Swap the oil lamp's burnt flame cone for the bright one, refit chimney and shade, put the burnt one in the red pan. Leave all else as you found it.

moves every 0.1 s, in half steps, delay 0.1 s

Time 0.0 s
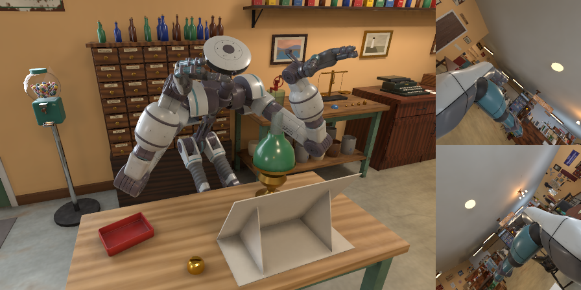C523 R496527441586492450451460423119t521486652i530630654m506630655e407644489 L602526498485493401408538511119t521513652i530370654m506370654e633643576

hold
L496502499502502501500t500497501i500503501m500504500
L492506497504504499500t500493501i500507501m500507500
L482512496509510499500t500490501i500510501m500510500
L470520494515516499500t500494500i500504500m500505500
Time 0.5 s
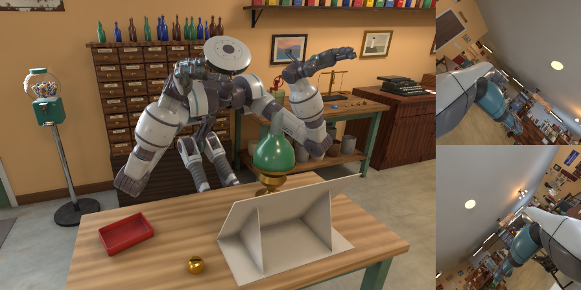C523 R496527441586492450451460423119t521486652i530630654m506630655e407644489 L601527497484495401408538513112t522508653i530377655m506375654e633643576

L460530492523520500500t500496500i500503500m500505500
L455536490530520500500t500499500i500501500m500501500
L452542492534520499500t500493501i500505500m500503500e513468492
L450546493536520496500t500498500i500500499e513464492
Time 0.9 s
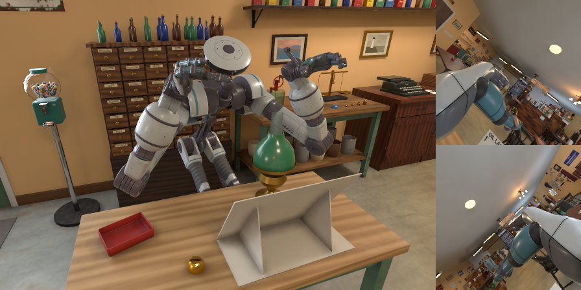C523 R496527441586492450451460423119t521486652i530630654m506630655e408644489 L592534496471511405411534531101t522503653i530381655m506381654e634640575

L450546497538518494500i500499500m500501500e513462488
L449548499539516493500t500494500i500503500m500503500e507458481
L451548500539512493500t500501500i500502500m500501500e504454476
L456550499541508493500e511446481
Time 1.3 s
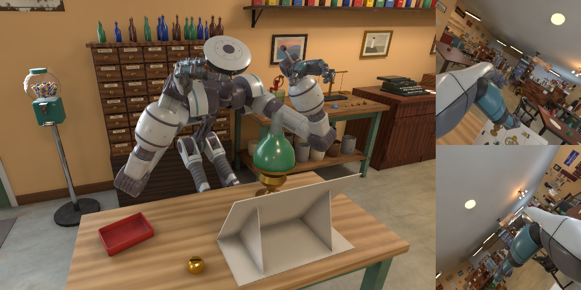C523 R496527441586492450451460423119t521486652i530630654m506630655e408644489 L581544495460535415417527549093t522497654i530384655m506383654e636633572

L461550501541504491500e529424497
L464548504542502489500e543404511
L468550508540498489500e545394518
L469550508540496489500e536392513
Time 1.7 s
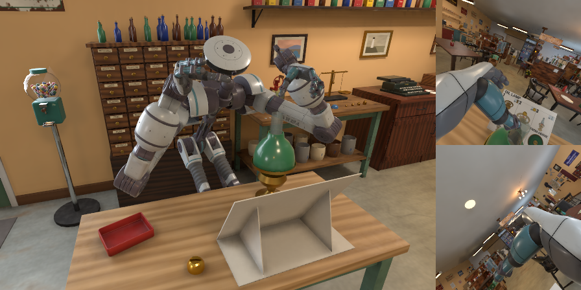C523 R496527441586492450451460423119t521486652i530630654m506630655e408644489 L573556496461559429420516558097t522501653i530384654m506383654e640620571

L472548507540494489500e528390510
L474546508539492491500e518392504
L478544509539490491500e517376512
L479544512538488488500e513364517
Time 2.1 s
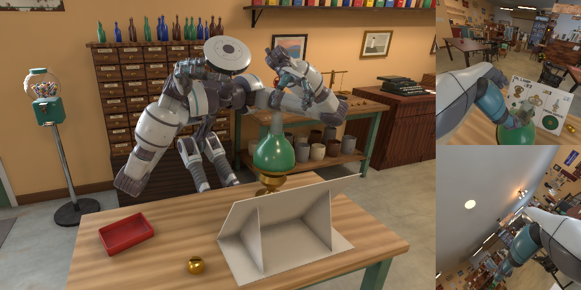C523 R496527441586492450451460423119t521486652i530630654m506630655e408644489 L566568499470580448417505556097t522501653i530384654m506383654e647593574

L483540513534486487500e506362519
L485534512529486489500e495376515
L490526509524490493500e492410510
L496514505517494495500e494444506
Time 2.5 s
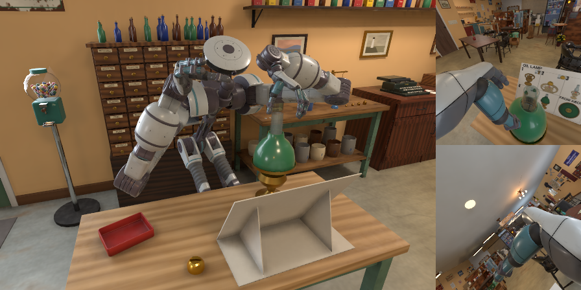C523 R496526441586492450451460423119t521486652i530630654m506630655e408644489 L564575501480590462413501549097t522501653i530384654m506383654e648573577

L499510504510496497500e494472500
Le497484501
hold
hold
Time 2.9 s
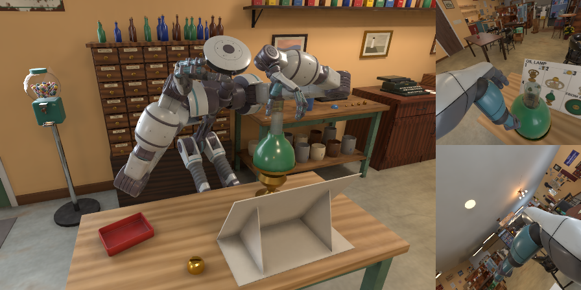C523 R496527441586492450451460423119t521486652i530630654m506630655e408644489 L563577502483593467412500547097t522501653i530384654m506383654e647565577

hold
hold
L498504495t500499500i500503500m500502500e498496499
L493510489t500496500i500505500m500505500e497486501
L486520480i500506500m500505500e492474499
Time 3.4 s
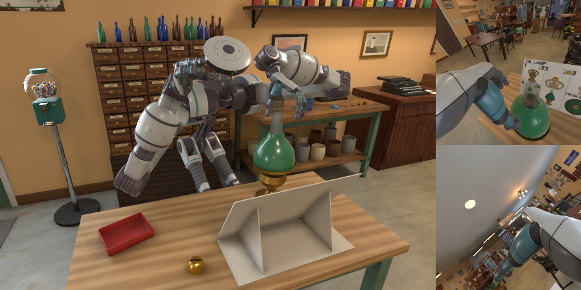C523 R496527441586492450451460423119t521486652i530630654m506630655e407644489 L563577502482593467412500547095t522500654i530385654m506384654e646564578

L480528472t500496500i500506500m500505500e492468499
L475540462t500496500i500506500m500505500e487462495
L472542452i500506500m500505500e481450493
L474538455t500497500i500506500m500505500e477448492
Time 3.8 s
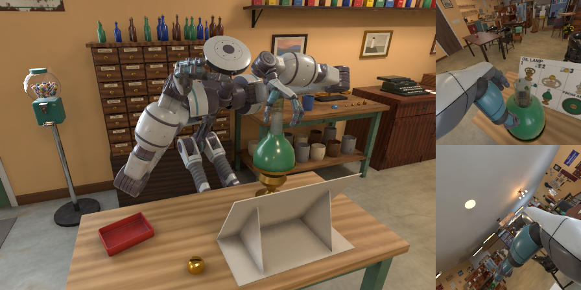C523 R496526441586492450451460423119t521486652i530630654m506630655e407644489 L559584495483593467412500547082t522495654i530393654m506391654e644558577

L477530462t500496500i500505500m500505500e480460491
L486520474i500505500m500505500e484478490
L491512482t500496500i500505500m500505500
L496506492t500496500i500505500m500505500
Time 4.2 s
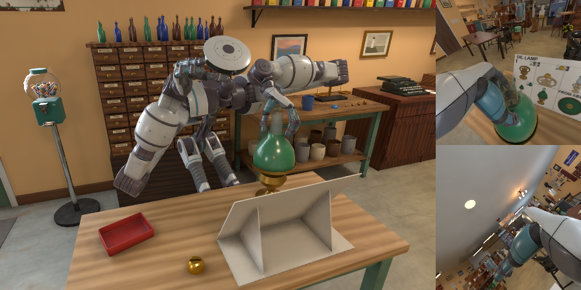C523 R496527441586492450451460423119t521486652i530630654m506630655e407644489 L555590488483593467412500547072t522491654i530400654m506398654e640550574

Lt500496500i500505500m500505500
L500500500t500496500i500505500m500505500
Lt500496500i500505500m500505500
Lt500496500i500499500m500505500
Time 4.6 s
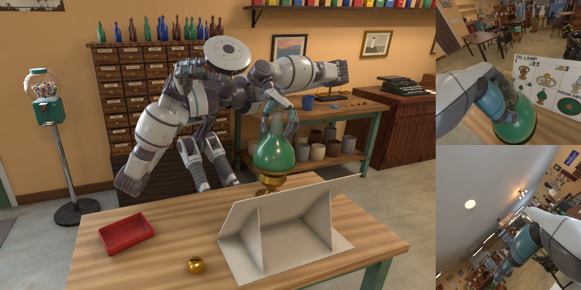C523 R496527441586492450451460423119t521486652i530630654m506630655e408644489 L555590487482593467412500547061t522486653i530405655m506404655e639550574

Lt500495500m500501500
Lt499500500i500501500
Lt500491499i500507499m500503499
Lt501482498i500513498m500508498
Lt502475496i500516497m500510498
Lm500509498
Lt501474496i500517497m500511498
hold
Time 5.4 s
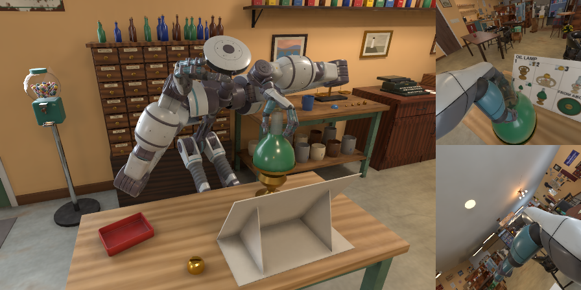C523 R496527441586492450451460423119t521486652i530630654m506630655e407644489 L555590487482593467412500547054t522482653i530408654m506407655e639550574

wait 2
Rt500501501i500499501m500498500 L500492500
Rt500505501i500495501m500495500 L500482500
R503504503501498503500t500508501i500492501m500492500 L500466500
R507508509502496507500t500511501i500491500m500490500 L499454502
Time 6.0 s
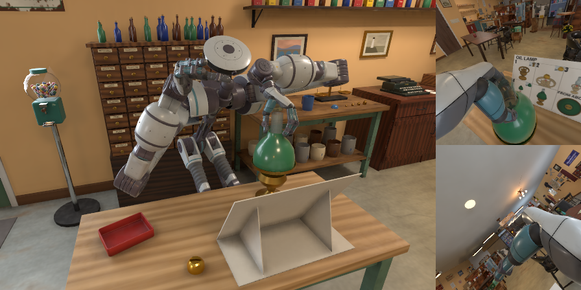C523 R496527441586493450452460422112t521490653i530621656m506625654e407644489 L555587487482593467412500547054t521482653i530408654m506407655e639549574

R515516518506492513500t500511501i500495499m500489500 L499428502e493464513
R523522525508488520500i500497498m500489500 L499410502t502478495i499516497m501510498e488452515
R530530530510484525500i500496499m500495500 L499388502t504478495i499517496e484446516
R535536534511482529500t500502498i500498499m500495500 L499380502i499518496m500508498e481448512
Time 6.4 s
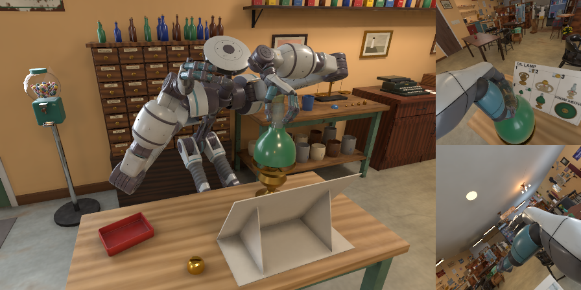C523 R500531444589503455461458418092t522502655i530615655m506613654e403641490 L555574487482593467412500547038t520473653i530414654m506414654e638543576

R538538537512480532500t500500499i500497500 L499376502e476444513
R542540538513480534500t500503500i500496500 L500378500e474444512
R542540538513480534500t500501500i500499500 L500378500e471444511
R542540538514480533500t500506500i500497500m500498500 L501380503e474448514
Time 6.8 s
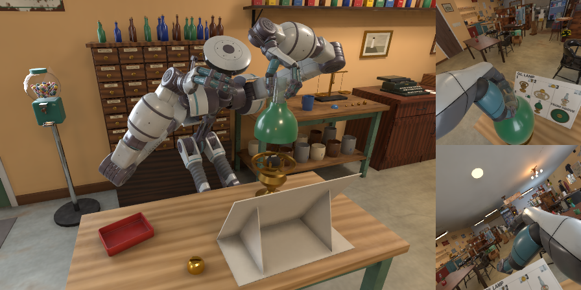C523 R508540452591526468481459411086t522504653i530610655m506610654e394631490 L555550487482593468412500547038t520473653i530415654m505415654e633533578

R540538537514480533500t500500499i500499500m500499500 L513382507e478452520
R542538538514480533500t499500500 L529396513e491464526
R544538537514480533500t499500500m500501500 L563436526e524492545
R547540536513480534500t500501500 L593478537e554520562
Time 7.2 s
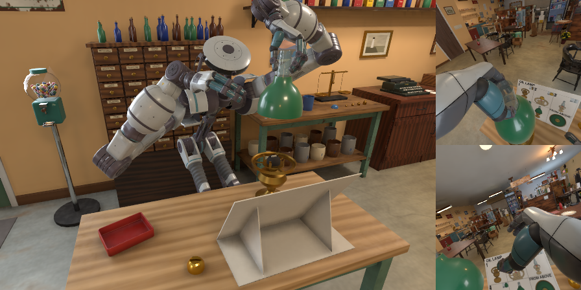C523 R516549460586548483501466406083t521505653i530609655m506609654e392620487 L558528489482593468412500548038t521473653i530415654m505415654e629523581

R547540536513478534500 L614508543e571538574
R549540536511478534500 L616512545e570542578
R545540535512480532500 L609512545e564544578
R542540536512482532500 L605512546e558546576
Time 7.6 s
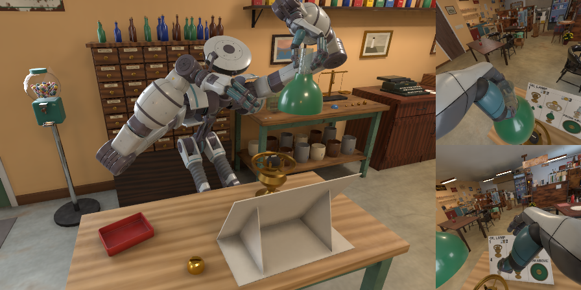C523 R526559469572570502523478405083t521507653i530609655m506609654e402612479 L583530499482593467412500547038t521474653i530415655m505415654e644531599

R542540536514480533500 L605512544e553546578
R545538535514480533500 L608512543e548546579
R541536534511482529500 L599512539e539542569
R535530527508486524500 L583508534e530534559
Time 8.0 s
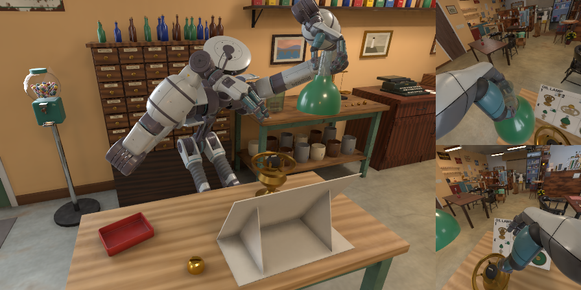C523 R533567476556581515537492408083t521506653i530609655m506609654e412609474 L602532506482593467412500547038t521474653i530415655m505415654e652539611

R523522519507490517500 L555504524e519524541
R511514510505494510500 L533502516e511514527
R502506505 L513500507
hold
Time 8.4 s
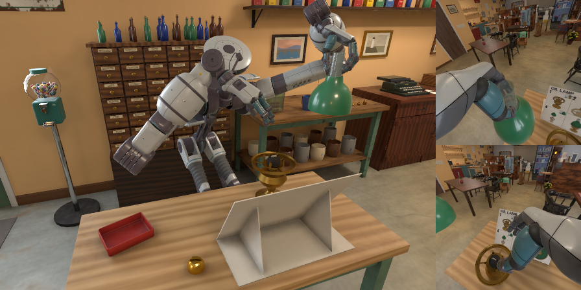C523 R537572479546586522543500410083t521506653i530609655m506609654e421606470 L613534510482593467412500547038t521474653i530415655m505415654e656544620

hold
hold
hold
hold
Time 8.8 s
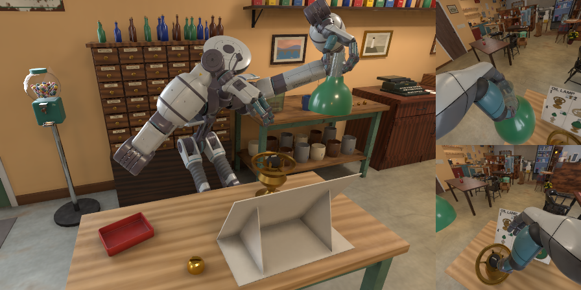C523 R537572480546586522543500410083t521506653i530609655m506609654e421606470 L613534510483593467412500547038t521474653i530415655m505415654e656544621

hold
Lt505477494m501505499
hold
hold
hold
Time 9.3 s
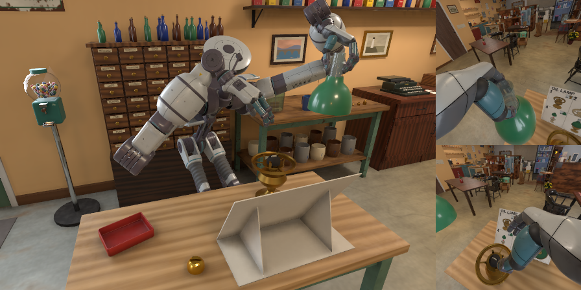C523 R537572480546586522543500410083t521506653i530609655m506609654e421606470 L613534510483593467412500547038t522473653i530414655m506415654e656544620

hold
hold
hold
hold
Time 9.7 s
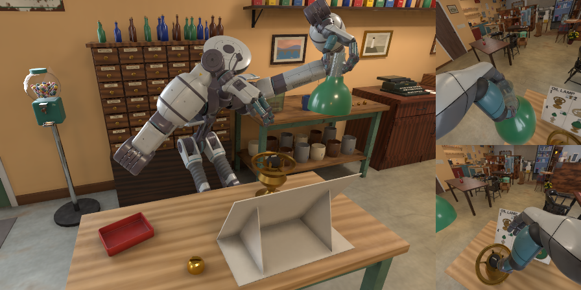C523 R537572480546586522543500410083t521506653i530609655m506609654e421606470 L613534510483593467412500547038t522473653i530414655m506415654e656544620

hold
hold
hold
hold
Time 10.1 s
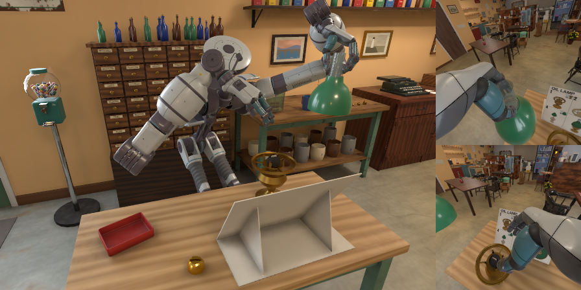C523 R537572480546586522543500410083t521506653i530609655m506609654e421606470 L613534510483593467412500547038t522473653i530414655m506415654e656544620

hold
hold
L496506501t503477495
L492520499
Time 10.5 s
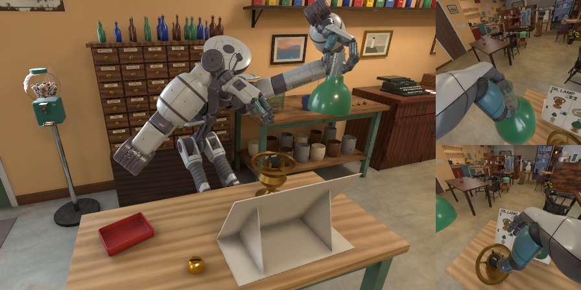C523 R537572480546586522543500410083t521506653i530609655m506609654e421606470 L613534510483593467412500547038t522473653i530414655m506415654e656544620

L485544499
R500500500 L480564497501500498500
L472586496e510528501
L466600494501500496500e512530502
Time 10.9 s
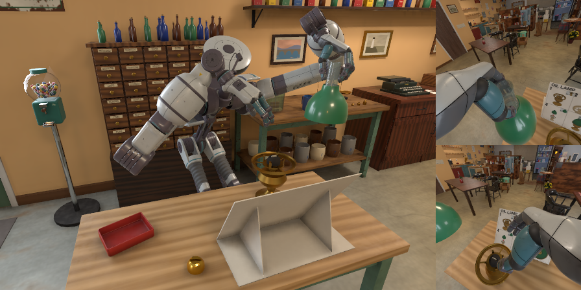C523 R537572480546586522543500410083t521506653i530609655m506609654e421606470 L609545510484593467412501547038t521473653i530415655m506415654e658548620

L465606496e511534498
L467608497501500498500e511538493
L472608496501500498500e512542491
L477610498e510540495
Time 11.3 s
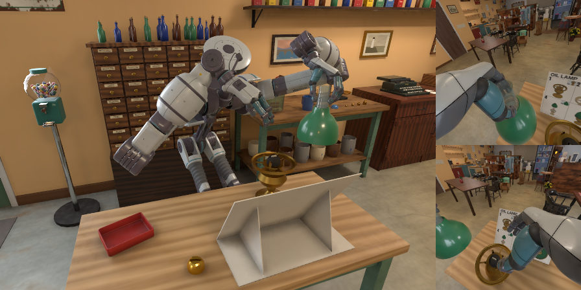C523 R537572480546586522543500410083t521506653i530609655m506609654e421607470 L602570509486593467412503547038t521473653i530414655m506415654e660557619

L485610499501502498500e511544500
L491612501e511548504
L496610501e510552501
L497606501e511550506
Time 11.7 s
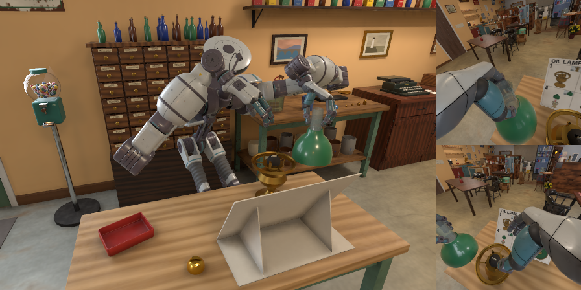C523 R537572480546586522543500410083t521506653i530609655m506609654e421606470 L600590508487594468412504548038t521473653i530414655m506415654e662564619

L499604502e509548505
L499602502e508548507
L499590502e504544501
L499574502e505538504
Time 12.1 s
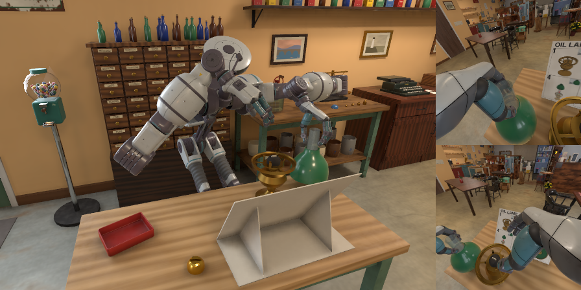C523 R537572480546586522543500410083t521506653i530609655m506609654e421607470 L600612508486594468412504548038t521473653i530414655m506415654e664574620

L501550503e501526503
L501534503e501518503
L500520500e500510500
L499518502e501508503
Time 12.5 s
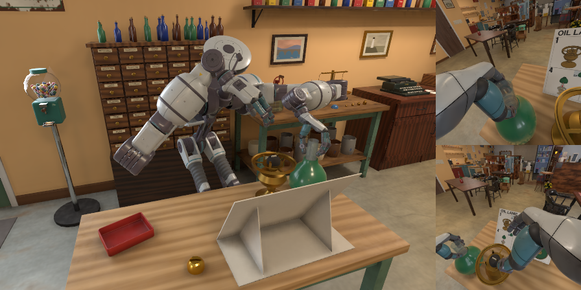C523 R537572480546586522543500410083t521506653i530609655m506609654e421606470 L600622508486594468412504548038t521473653i530414655m506415654e665581620

L499514502e498504499
L499510502
L500506500t503478495i499518494
hold
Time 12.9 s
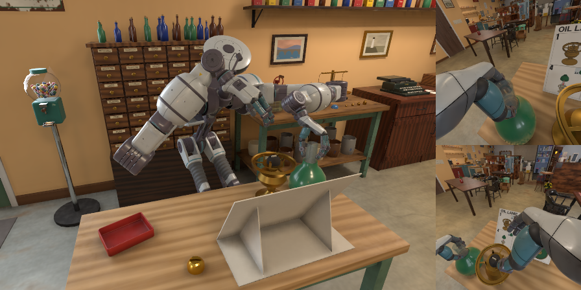C523 R537572480546586522543500410083t521506653i530609655m506609654e421606470 L600625508486594468412504548038t522473653i530414655m506415654e665582620

hold
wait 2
L499502502
L499504502
L500508500
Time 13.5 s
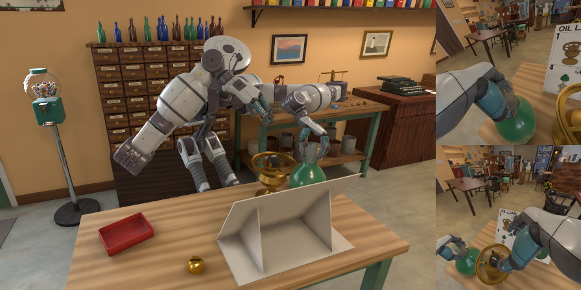C523 R537572480546586522543500410083t521506653i530609655m506609654e421606470 L600626508486594468412504548038t521474653i530415654m506415654e665583621

L500508500
L500508500
L500498500
hold
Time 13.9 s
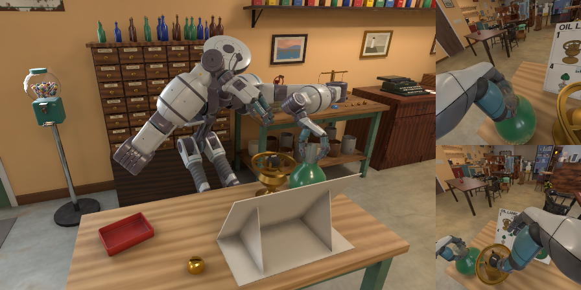C523 R537572480546586522543500410083t521506653i530609655m506609654e421606470 L600627508486594468412504548038t522474653i530415654m506416654e665583621

hold
L500500500
hold
hold
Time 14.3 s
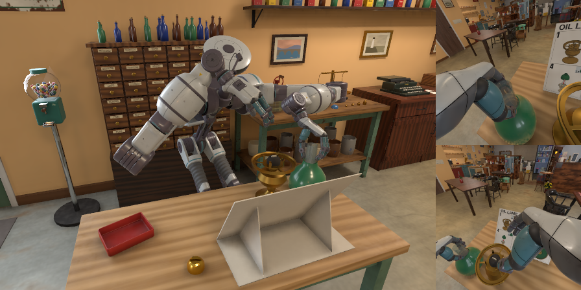C523 R537572480546586522543500410083t521506653i530609655m506609654e421606470 L600627508486594468412504548038t522474653i530415654m506416654e665583620

L500500500t502482496i500514496m500504499
Lt501493499i500505499m500502500
Lt500501500i499500500m500499500
Li500499500
Li500499500
Lt501500500i500499500m500498500
Lt500502500i500498500m500497500
Lt500506500i500493500m500490500
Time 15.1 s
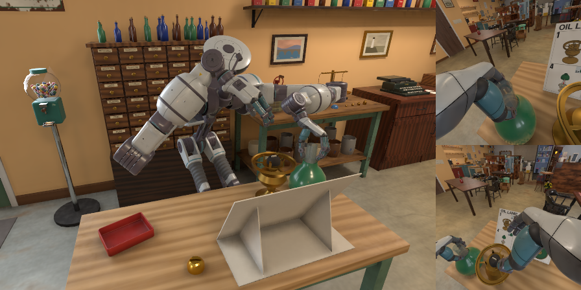C523 R537572480546586522543500410083t521506653i530609655m506609654e421606470 L600627508486594468412504548043t521476653i530413654m506414654e665583620

Lt500508500i500489500m500489500
Lt500509500i500488500m500488500
Lt500508500i500490500m500490500
Lt500504500
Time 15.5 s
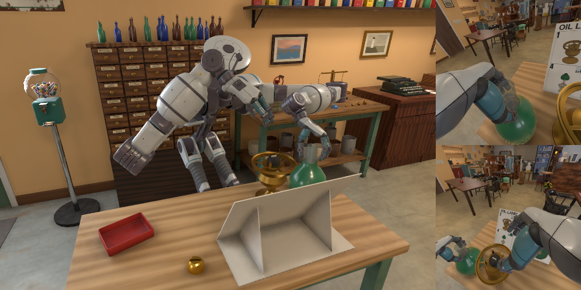C523 R537572480546586522543500410083t521506653i530609655m506609654e421606470 L600627508486594468412504548062t521484653i530402654m506402654e665583621

Lt500502500
hold
hold
L500506500
L500512500499500502500
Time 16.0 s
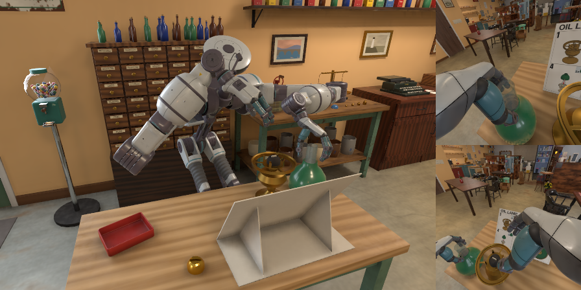C523 R537572480546586522543500410083t521506653i530609655m506609654e421606470 L600627508486594468412504548072t521489653i530396654m506396654e665583621

L500522500499500504500
L502526501500500506500
L500526500500500506500
L500518500
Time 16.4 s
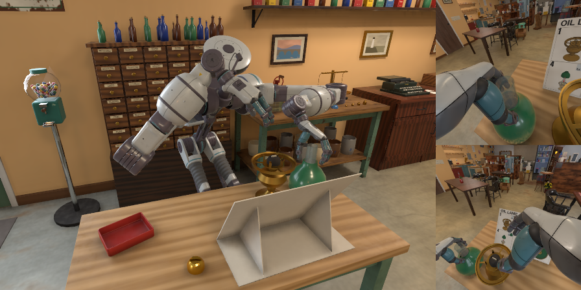C523 R537572480546586522543500410083t521506653i530609655m506609654e421606470 L600632508483593467412501547072t521489653i530396654m506396654e665587622

L500510500499500502500
hold
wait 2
Lt500496500i500504500m500503500
Lt500494500i500505500m500505500
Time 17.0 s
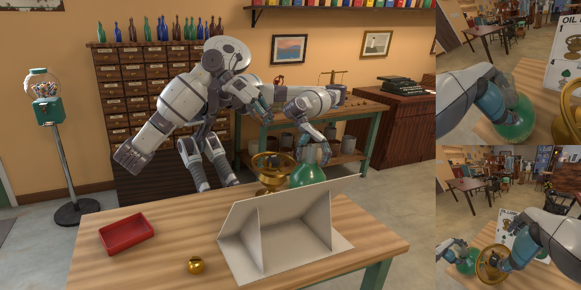C523 R537572480546586522543500410083t521506653i530609655m506609654e421606470 L600633508482593467412500547072t521488653i530396654m506396654e665587623

Li500505500
Lt500496500i500505500m500504500
Lt500496500i500505500m500504500
Lt500501500i500505500m500504500
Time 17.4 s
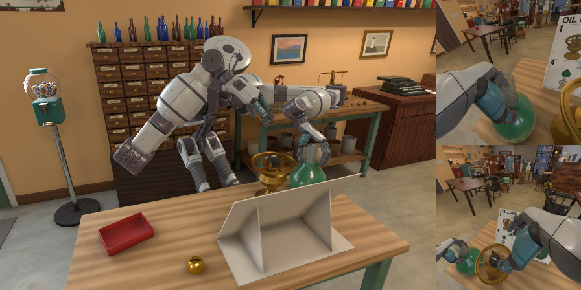C523 R537572480546586522543500410083t521506653i530609655m506609654e421606470 L600633508482593467412500547059t521483653i530404654m506403654e665587623

Li500499500m500504500
Lt500497500i500502500m500500501
Lt501486499i500508499m500503500
Lt501477497i500514498m500506499
Lt501475496i500516498m500508498
Lt501474495i499517497m500510497
Li499517497
hold
Lm501509498
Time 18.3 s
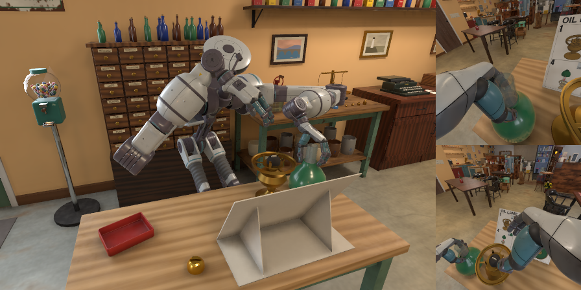C523 R537572480546586522543500410083t521506653i530609655m506609654e421606470 L600633508482593467412500547055t521480653i530406655m505405654e665587622

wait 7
Rt500499500i500501500m500501500 L500496500
L500492500
Rm500501500 L500486500
L500478500
L499470502e498480499
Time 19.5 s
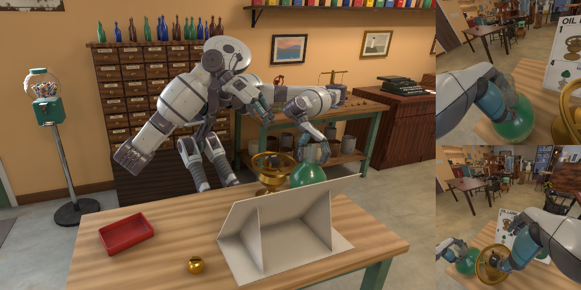C523 R537572479546586522543500410084t521506653i530610655m506610654e421606470 L600632508482593467412500547055t521480653i530406655m505404654e665587622

L499460502e498476499
L499444502e498472499
L500432500e497468497
L500426500e498462499
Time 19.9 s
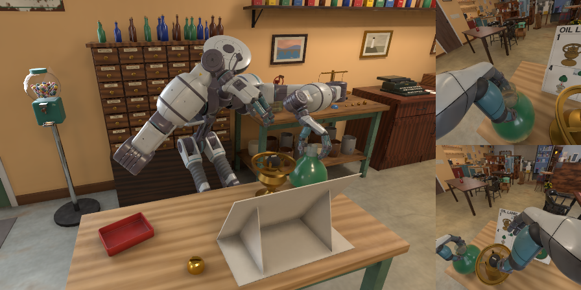C523 R537572480546586522543500410084t521506653i530610655m506610654e421606470 L600623508482593467412500547055t521480653i530406655m505404654e665583622

L500424500e498464499
L499416502e495460496
L500402500e494456498
L500390500e490446492
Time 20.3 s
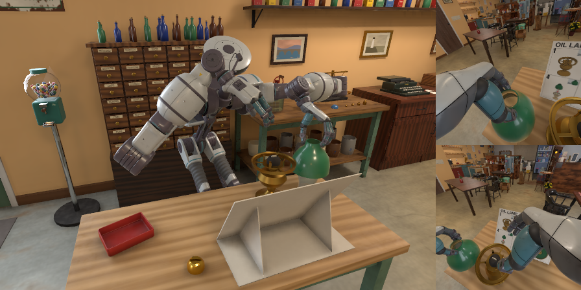C523 R537572479546586522543500410084t521506653i530610655m506610654e421607470 L600608508482593467412500547055t520480653i530406655m505404654e665576622

R499502502 L499384502e492450493
R504508501499502504500 L500380500e489448490
R509518503497502508500 L500380500t504475496e489448490
R520532509495504515500e509470493 L500380500e485442488
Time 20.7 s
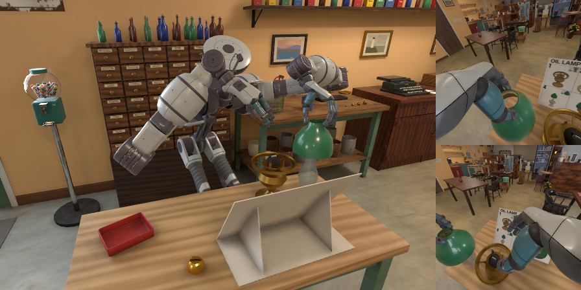C523 R538573480545587521543500410084t521506653i530610655m506610654e421606470 L600585509482593467412500548055t520480653i530406655m505404654e663566621

R529550513492508523500e517454489 L504380501e486442493
R538564518487510529500e526434486 L511380504e485448495
R546574520486510533500e538420484 L521380505e485450499
R548580519485512537500e546408484 L536388506e487460506
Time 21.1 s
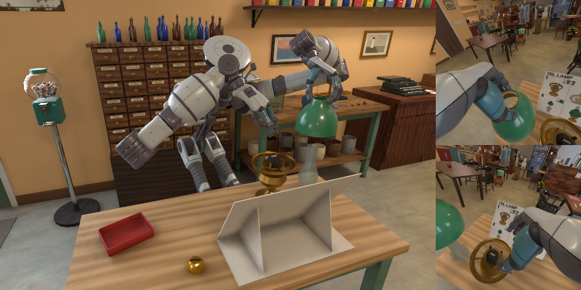C523 R545586482528595512537501407084t521506653i530610655m506610654e427594467 L602558509482593468412500548055t522480653i530406655m505405654e659552619

R546578519485512535500e558406487 L542392507e490464509
R541572517487510531500e563414490 L544404507e491470507
R535560515488508528500e561424494 L540418508498498499500e493476508
R524544511493506521500e549444498 L528442506e494482506
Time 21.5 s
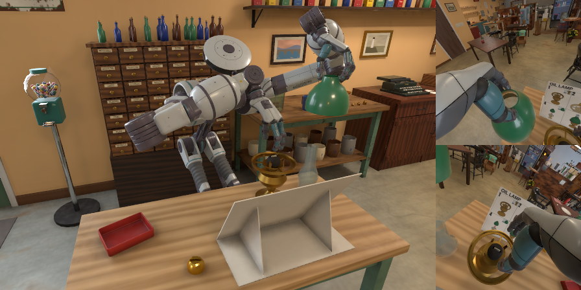C523 R552600485508600503530501405084t521506653i530610655m506610654e436580466 L610540510482593468412499548055t522480653i530406655m505405654e657547620

R515524505496504511500e532462501 L518464504
R506512502498502506500 L506482500
hold
hold
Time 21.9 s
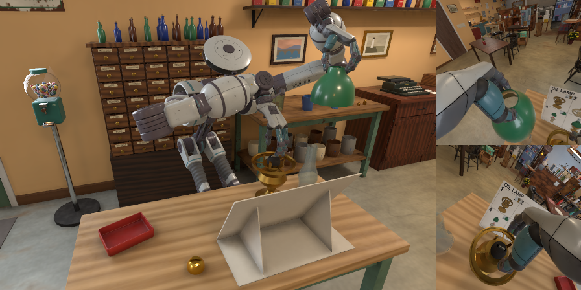C523 R554605486500600500528500404084t521506653i530610655m506610654e443572465 L613534511482593467412500547055t522480653i530406655m505405654e656544621

hold
hold
R502506501t500503500i500499500m500498500e497492501
R502514501t500506500i500496500m500495500e493486502
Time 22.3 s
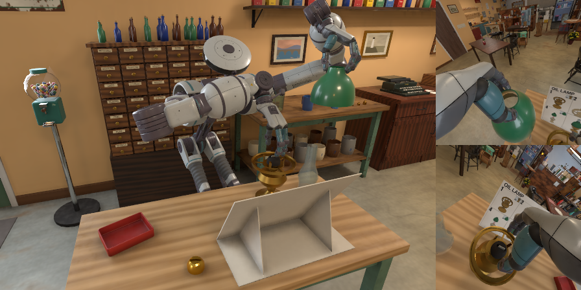C523 R554605486500600500528500404084t521506653i530610655m506610654e443572465 L613534511482593467412500547055t522480653i530406655m505405654e656544621

R504528501e495486502
R504540499t500505500i500496500m500495500e498504499
R504548499t500505500i500495500m500495500e501516498
R503548499t500505500m500495500e497520497 Lt502474495
